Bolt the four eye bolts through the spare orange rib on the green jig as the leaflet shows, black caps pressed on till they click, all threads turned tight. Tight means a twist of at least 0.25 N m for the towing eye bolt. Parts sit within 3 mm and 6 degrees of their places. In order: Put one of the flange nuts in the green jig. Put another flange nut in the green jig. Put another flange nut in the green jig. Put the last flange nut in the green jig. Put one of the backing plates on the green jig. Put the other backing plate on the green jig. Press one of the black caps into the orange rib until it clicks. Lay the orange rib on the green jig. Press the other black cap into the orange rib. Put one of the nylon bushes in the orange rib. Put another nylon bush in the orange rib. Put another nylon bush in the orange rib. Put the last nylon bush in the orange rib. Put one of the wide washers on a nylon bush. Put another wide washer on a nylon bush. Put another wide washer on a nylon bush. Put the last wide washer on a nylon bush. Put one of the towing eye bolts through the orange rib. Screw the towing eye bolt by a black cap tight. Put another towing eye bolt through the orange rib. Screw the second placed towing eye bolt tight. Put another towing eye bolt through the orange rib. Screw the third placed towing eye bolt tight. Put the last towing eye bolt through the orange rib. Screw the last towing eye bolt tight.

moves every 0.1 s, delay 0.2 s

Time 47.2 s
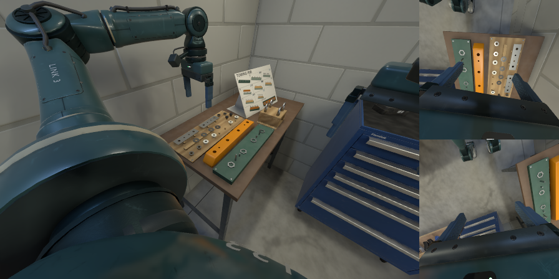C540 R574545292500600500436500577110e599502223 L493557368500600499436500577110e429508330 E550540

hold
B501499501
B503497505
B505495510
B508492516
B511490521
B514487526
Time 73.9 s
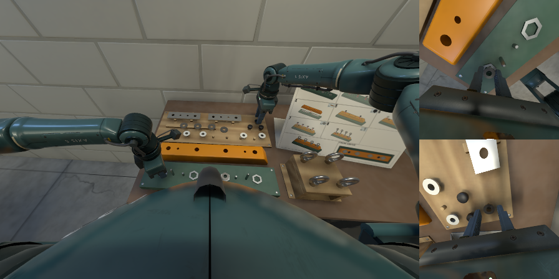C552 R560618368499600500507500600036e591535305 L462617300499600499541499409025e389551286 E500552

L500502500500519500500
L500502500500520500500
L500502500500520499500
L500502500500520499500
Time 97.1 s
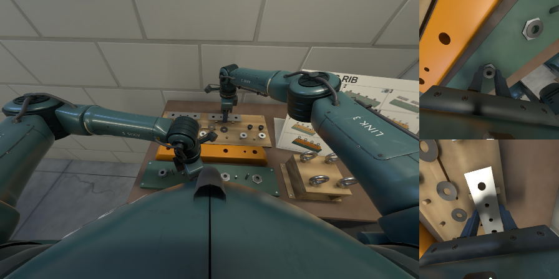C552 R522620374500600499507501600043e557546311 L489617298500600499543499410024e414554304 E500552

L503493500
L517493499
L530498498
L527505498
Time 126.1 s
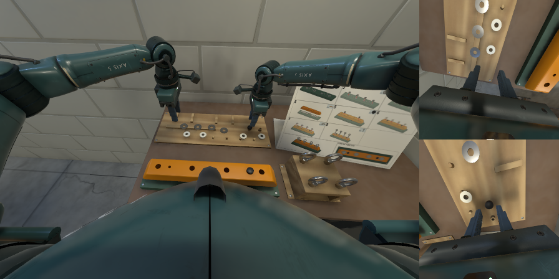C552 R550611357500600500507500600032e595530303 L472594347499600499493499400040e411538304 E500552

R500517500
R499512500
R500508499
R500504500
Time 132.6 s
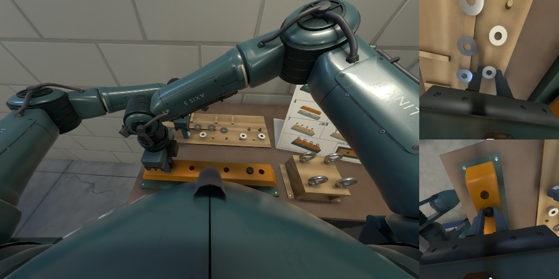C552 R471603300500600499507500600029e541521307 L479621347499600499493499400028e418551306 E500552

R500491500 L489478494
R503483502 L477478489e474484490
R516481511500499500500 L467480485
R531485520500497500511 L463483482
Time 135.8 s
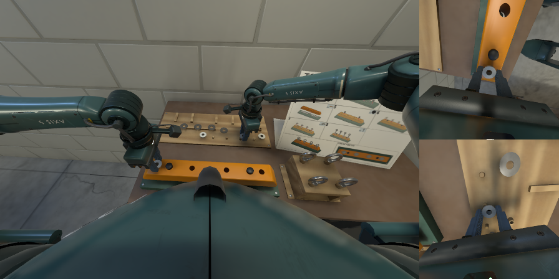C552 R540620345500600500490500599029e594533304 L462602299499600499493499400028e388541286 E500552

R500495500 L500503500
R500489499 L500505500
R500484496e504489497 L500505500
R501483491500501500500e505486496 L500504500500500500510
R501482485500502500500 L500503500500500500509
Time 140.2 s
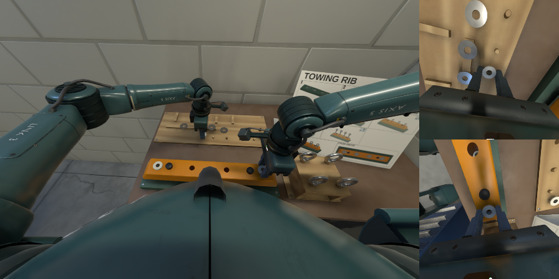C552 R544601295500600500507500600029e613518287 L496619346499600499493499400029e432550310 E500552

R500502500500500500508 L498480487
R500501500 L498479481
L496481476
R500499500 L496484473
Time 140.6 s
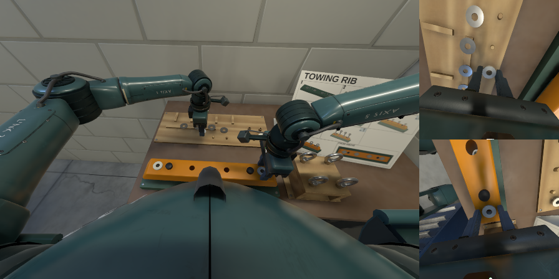C552 R544603295500600500507500600037e613519288 L496611342499600499493499400029e428546309 E500552

R500493500 L496487471
R501488503 L496488469
R505489517 L495489468
R511495533500500500503 L495490468
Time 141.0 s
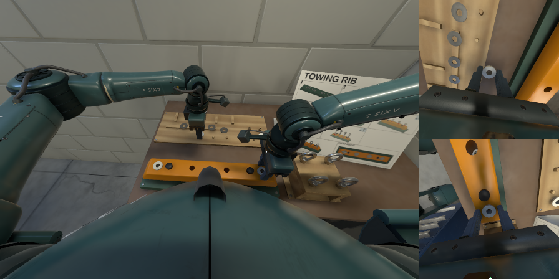C552 R544602295500600500507500600037e613518287 L494605332499600499493499400029e423543308 E500552

R514504544e502503499 L496492469
R516512547e498506504 L496493469
R516516548e495509508 L496494469
R516517549e495511509 L496494470
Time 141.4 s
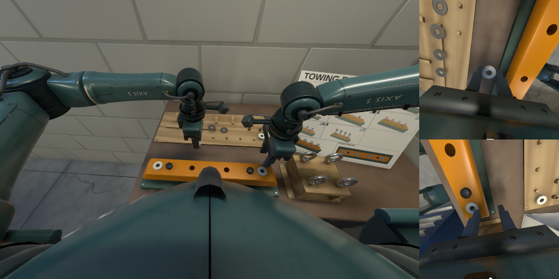C552 R549600309500600500507501600040e615519286 L492601317499600499493499400029e417541306 E500552

R516516548e492511511 L496496474
R515516547e490511512 L496498477
R513514541 L497499481
R511512535 L498499484
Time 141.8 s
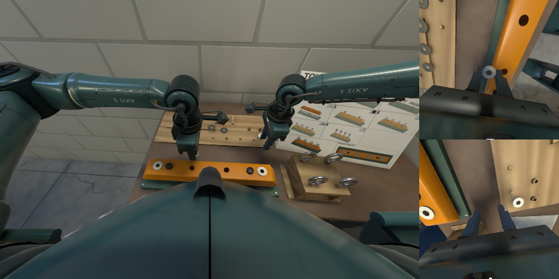C552 R556607330499600499507501600040e611524291 L490599305499600499493499400029e415540305 E500552

R508508526 L499499487
R506505517 L499500490
R502502509 L499501494
hold
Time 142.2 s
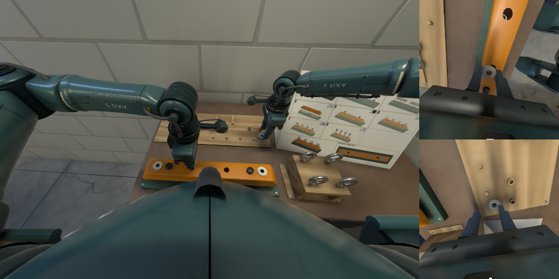C552 R560611343499600499507501600040e608527294 L489598299499600499493499400029e415540305 E500552

hold
hold
R501507500 L500503500
R501515500 L500506500
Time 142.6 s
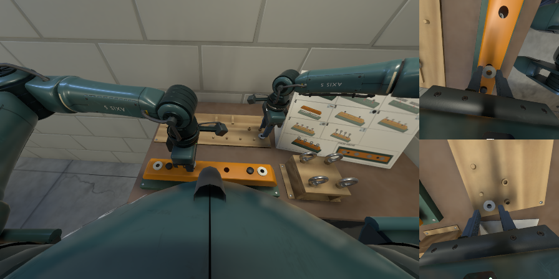C552 R560612345500600500507500600040e608527295 L489598298499600499493499400029e414540305 E500552

R500517500 L500506500
R499515500 L500505500
R500511500 L500504500
R500508500500500500480 L500503500
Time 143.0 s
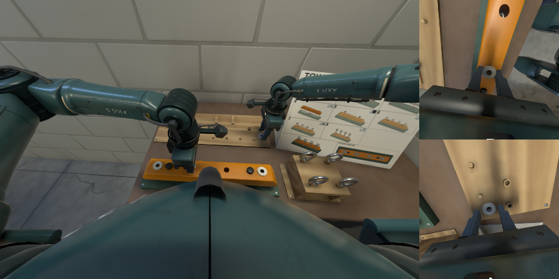C552 R560617345500600500507500600040e607530295 L489600298499600499493499400029e414541305 E500552

L500503500
hold
L500501500
hold
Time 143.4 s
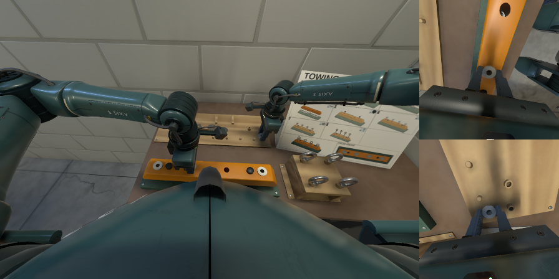C552 R560620345500600500507500600029e607532296 L489602298499600499493499400029e414542305 E500552

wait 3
L500503500
L500505500
L500505500
R500499500 L500504500500500500510
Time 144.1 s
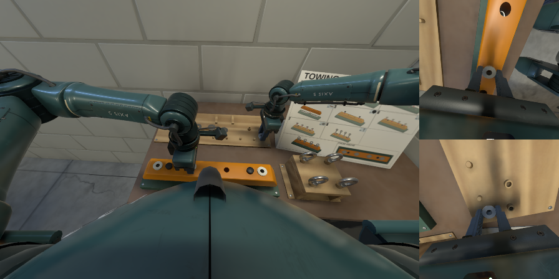C552 R560620345500600500507500600029e607532296 L489603298499600499493499400029e414543305 E500552

R500493500 L500502500500500500508
R499485499
R494479493 L500500500
R488477486e502484496 L500499500
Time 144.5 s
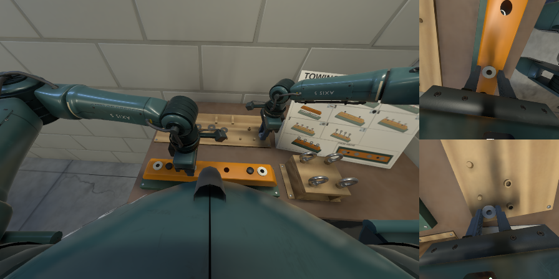C552 R560617345500600500507500600029e607530295 L489604298499600499493499400037e414544305 E500552

R482477480 L500494500
R477479475 L499488503
R474483472 L496487518
R473485470 L491491534500500500509e491492496
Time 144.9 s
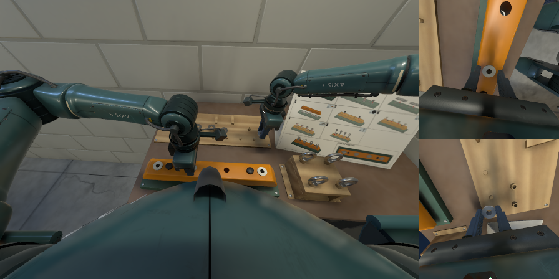C552 R555609338500600500507500600029e608525294 L489602298499600499493499400037e414543305 E500552

R471487469 L488500546e491494496
R471489468e488488505 L487509550
R471490468 L487513551
R471490469 L487515551
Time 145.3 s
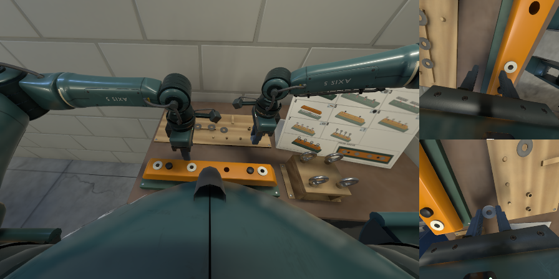C552 R543602325500600500507500600029e606520294 L485600313499600499493499400046e412539304 E500552

R471494468 L487517550
R471494468 L487516551
R472495470 L487516550
R474495472 L488515549
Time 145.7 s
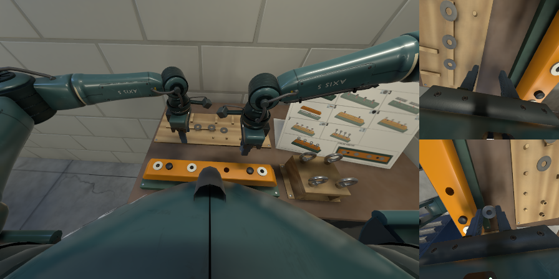C552 R529599310500600500507500600029e598515298 L479608337499600498493498400046e413543304 E500552

R478497475 L490513543
R482498479e480493506 L491511536
R486499485 L494507527
R490500489 L496504519
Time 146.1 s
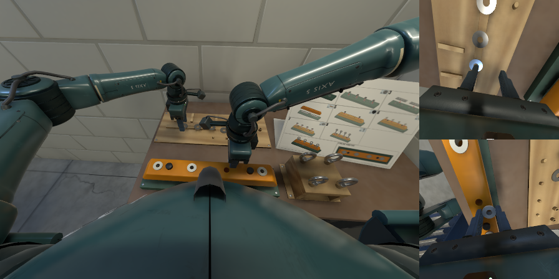C552 R520597300500600500507500600029e589513302 L475613355499600498493498400046e419546307 E500552

R494500494 L499502509
R498500498 L500501503
hold
hold
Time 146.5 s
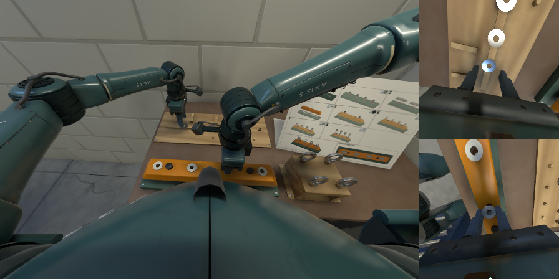C552 R517597297500600500507500600029e585512303 L474614360499600498493498400046e422547308 E500552

R500503501 L500508500
R500506500 L500515500
R500507500 L500517500
R500506500 L500514500
R500504501 L500511500
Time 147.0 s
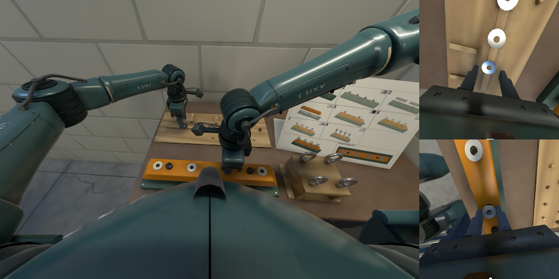C552 R517599297500600500507500600029e585513303 L474619360499600498493498400046e423549308 E500552

R500503500 L500508500500500500480
R500503500
hold
R500501500
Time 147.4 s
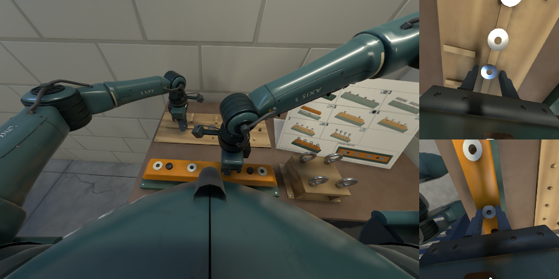C552 R517601297500600500507500600029e584514304 L474623360499600498493498400037e423551307 E500552

hold
hold
R500502500 L500494500
R500505500 L500488499
R500505500 L499484495
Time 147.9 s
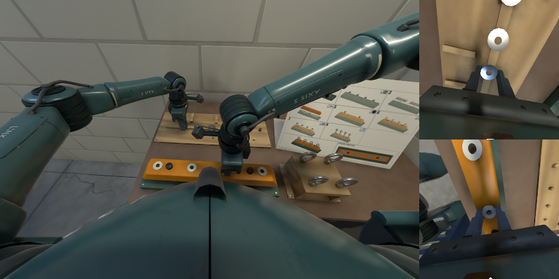C552 R517601297500600500507500600029e584514304 L474623360500600499493498400035e423551307 E500552

R500504500500500500510 L499482489
R500502500500500500508 L498480483
L497479477
L498482471
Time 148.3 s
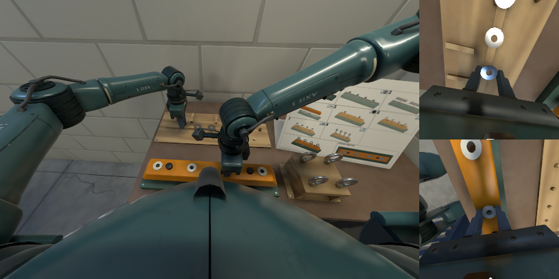C552 R517603297500600500507500600036e584516305 L473616357500600499493499400035e419547306 E500552

R500499500 L499486467
R500494500 L500488464
R502488502 L501489464
R513488515 L504490464
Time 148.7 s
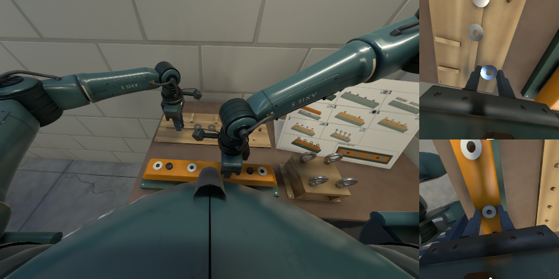C552 R517603297500600499507500600037e584515304 L472608345499600499493499400035e410543303 E500552

R525493529500500500509 L506490464
R531502539 L509492465
R531510545 L511493465
R525515548e513512497 L513495466
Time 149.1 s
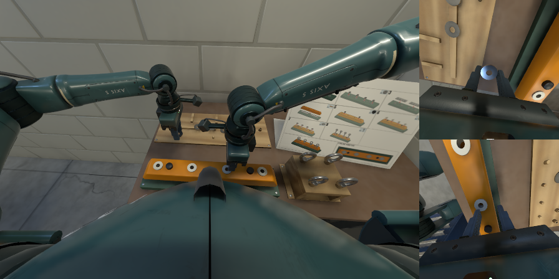C552 R524599305500600500507500600043e594515300 L474604329499600499493499400035e405542300 E500552

R518518550e501513503 L514495466
R507518552e490514509 L516495466
R496519552 L516496468
R485517551 L515497472
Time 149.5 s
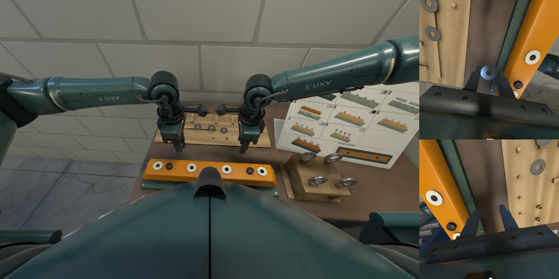C552 R533604323500600499507501600046e598520300 L479602317499600499493499400035e406541301 E500552

R478516549 L514498475e513496507
R476513542 L512499480e513498506
R476511534 L510499483e511499505
R481507525 L509500486
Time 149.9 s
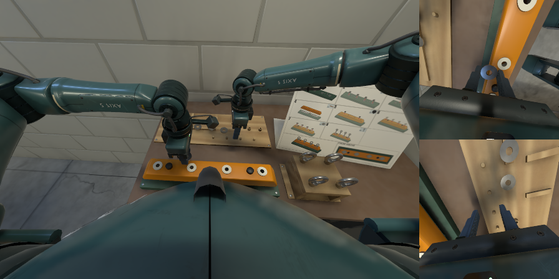C552 R527611346500600499507501600046e582529308 L486599303499600499493499400035e411539304 E500552

R486506516 L506501489
R492501509 L504500494
hold
R499500501
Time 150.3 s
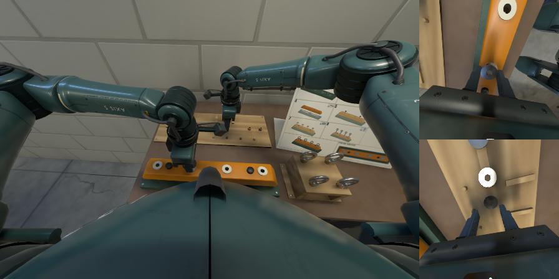C552 R521614356500600499507501600046e574534310 L489599298499600499493499400035e414540305 E500552

hold
hold
R500507500 L500503500
R500514500 L500506500
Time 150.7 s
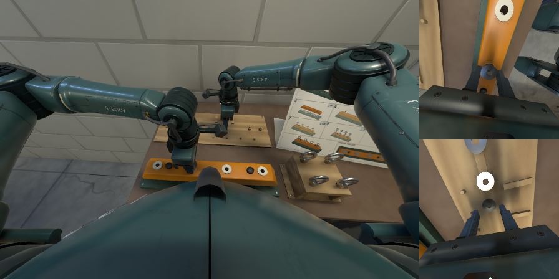C552 R520614356500600500507500600046e573534310 L489599298499600499493499400035e414540305 E500552

R500516500 L500507500
R499514500 L500505500
R499510500 L500504500
R500507500 L500503500
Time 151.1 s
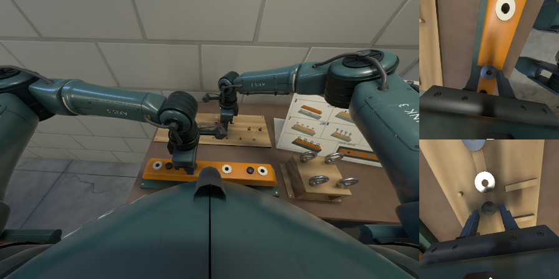C552 R520620357500600500507500600046e572537311 L489602298499600499493499400035e414541305 E500552

hold
hold
R500501500500500500480
hold
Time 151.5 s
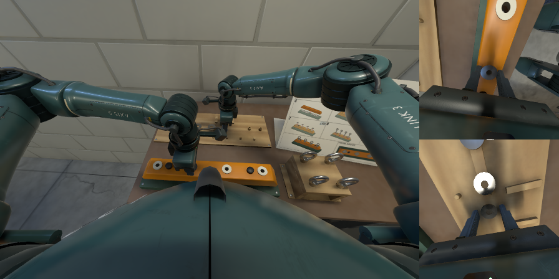C552 R520622357500600500507500600046e572538311 L489603298499600499493499400035e414542305 E500552

L500501500
hold
hold
hold
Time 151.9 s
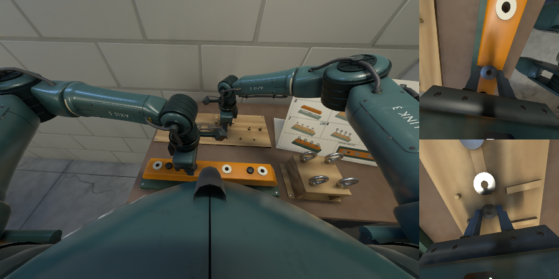C552 R520622357500600500507500600034e572538311 L489603298499600499493499400035e415542305 E500552

R500493499 L500500500500500500510
R501485498 L500500500500500500508
R504478492
R506476483 L500499500
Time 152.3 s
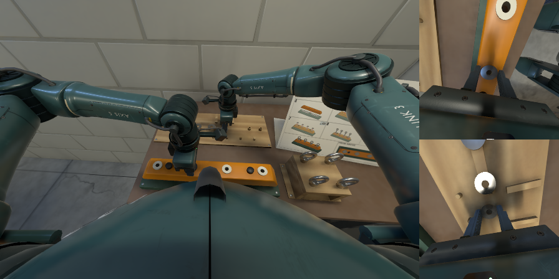C552 R520619356500600500507500600034e573537310 L489603298499600499493499400043e414542305 E500552

R510475475e524476493 L500494500
R512477469e525474491 L498489503
R514480465 L488488516
R515482462 L478492532500500500503
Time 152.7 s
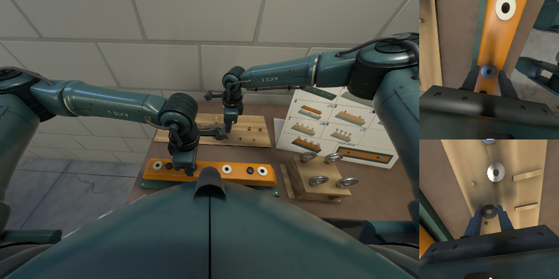C552 R524610347500600500507500600034e582528308 L489601298499600499493499400043e414541305 E500552

R516484461 L472500543
R516486460 L473508548
R516488459 L478513551
R516490459 L485515553
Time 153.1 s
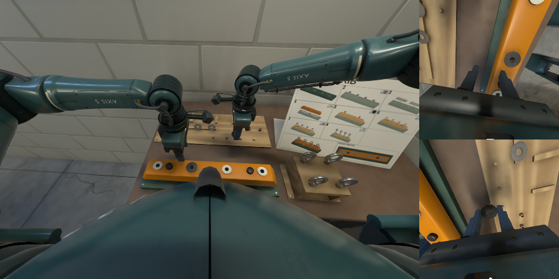C552 R531603330500600500507500600034e594520302 L479601314500600498493498400046e405540300 E500552

R517491459 L495516553
R517493460e522490482 L506517553
R516495461 L517516551
R514497464 L524515548
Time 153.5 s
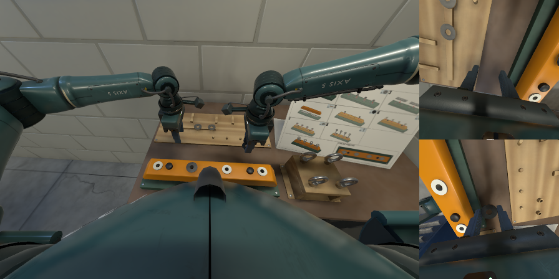C552 R538599312500600500507500600034e605516294 L476608337500600498493498400046e410544303 E500552

R512498468 L527513542
R511499474 L526510534
R508500480 L521507524
R505501486 L515505516
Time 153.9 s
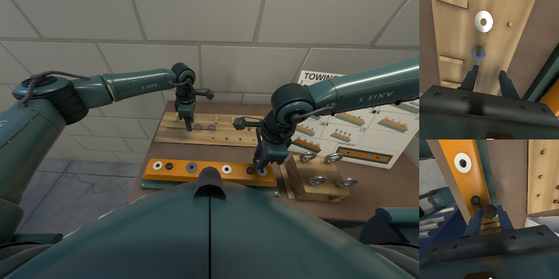C552 R543598299500600500507500600034e612515288 L486613355499600498493498400046e428547309 E500552

R503501492 L509502509
hold
hold
hold
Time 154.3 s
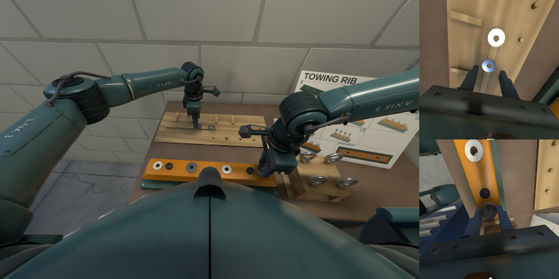C552 R544598295500600500507500600034e613516286 L490614359499600498493498400046e434548310 E500552

R500503500 L500508500
R500507500 L500515500
R500507500 L501518500
R499505501 L500515500
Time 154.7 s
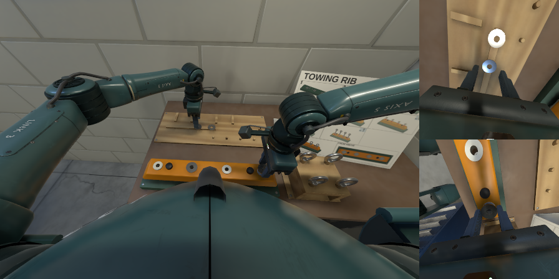C552 R544600295500600499507501600034e613517287 L490617359499600499493498400046e435549310 E500552

R499504500e497498502 L500511499
R500503500 L500507500
R500501500
hold
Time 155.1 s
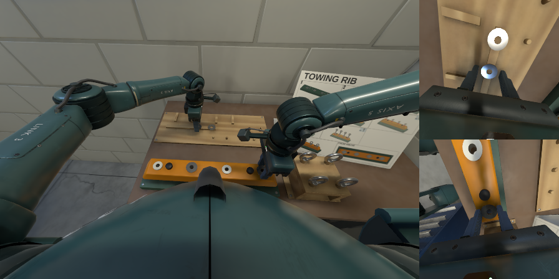C552 R544601295500600500507500600034e613517287 L490622359499600499493499400046e435551310 E500552

L500500500500500500480
R500501500
hold
hold
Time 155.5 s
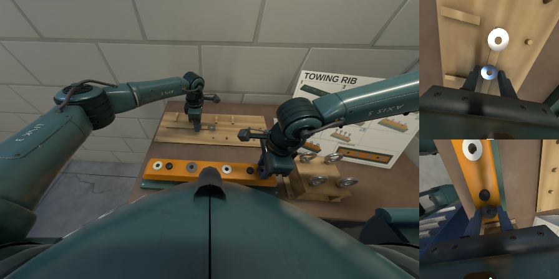C552 R544601295500600500507500600034e613516287 L490622359499600499493499400036e436552310 E500552

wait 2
R500500500500500500510 L500492500
R500500500500500500509 L499483497
L494473486
R500499500 L487469473
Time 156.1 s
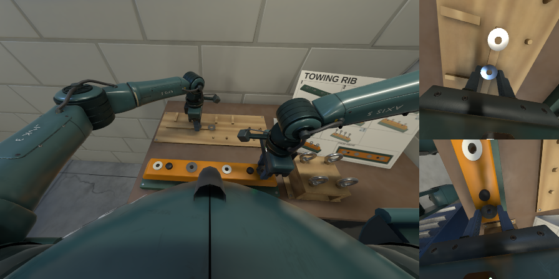C552 R544602295500600500507500600040e613517288 L490622359499600499493498400035e435551310 E500552

R500493500 L482471462
R498487502 L479476455
R491486515 L477481452
R482489530500500500503 L476484450e460489482
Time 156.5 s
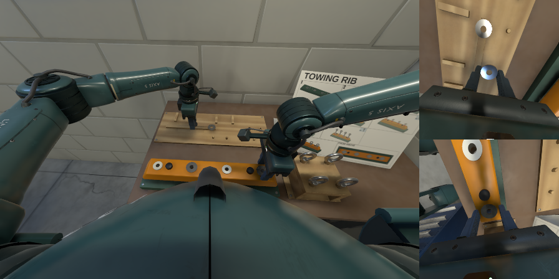C552 R544600295500600500507500600043e613515287 L484608347500600499493499400035e418544307 E500552

R476498539 L477487450e464490481
R474507543 L477489449e465491479
R473512545 L476491448
R473513545 L477494450
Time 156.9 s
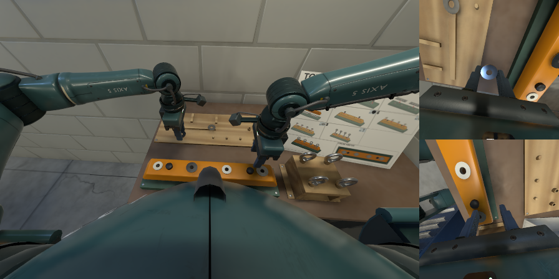C552 R537597308500600499507501600046e603515295 L474602326500600500493499400035e402541298 E500552

R473514545 L479497455
R473515544 L482500462
R474515544 L487501471
R474515544e463515515 L491502480
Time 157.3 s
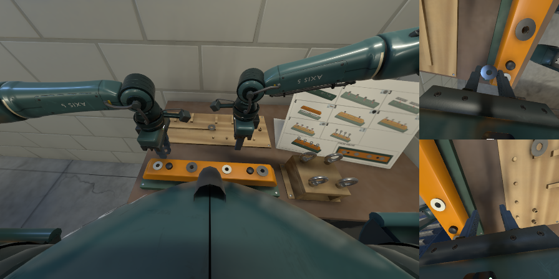C552 R527602325500600499507501600046e592519302 L466599308500600500493500400035e393539291 E500552

R474515544 L496502490
R474514543
R477512538 L500500500
R481510532
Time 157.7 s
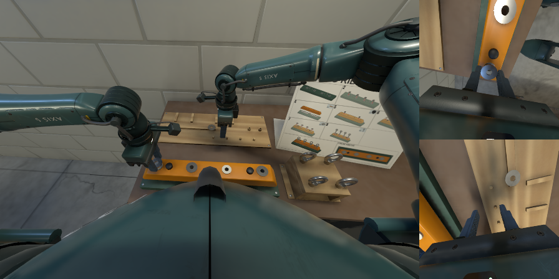C552 R515608343500600499507501600046e576527309 L462600299500600499493499400035e388540286 E500552

R487507524
R491505517
hold
R499501503
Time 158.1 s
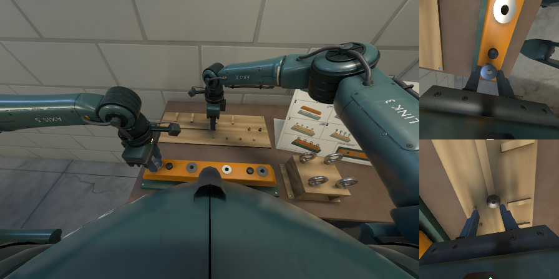C552 R507612358500600499507501600046e561536311 L462600299499600499493499400035e388540286 E500552

hold
hold
R500508500 L500503500
R500515500 L500506500
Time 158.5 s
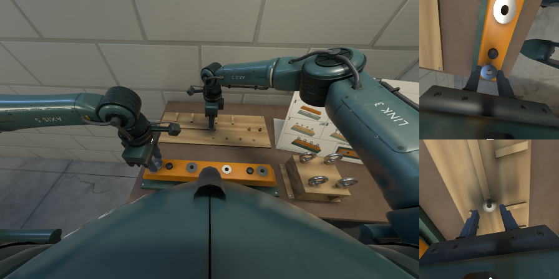C552 R506613359500600500507500600046e560536312 L462600299499600499493499400035e388540286 E500552

R500517500 L500507500
R500515500 L500506500
R500511500 L500504500
R500507499 L500503500
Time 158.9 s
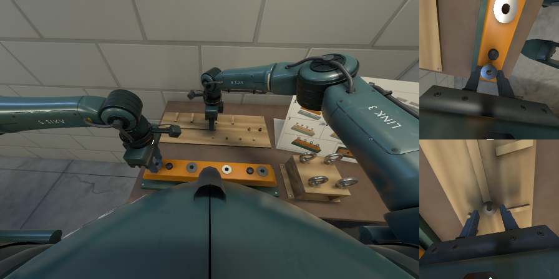C552 R506618359500600500507500600046e559540311 L462602299499600499493499400035e388541286 E500552

R500503500
hold
hold
R500500500500500500480 L500500500
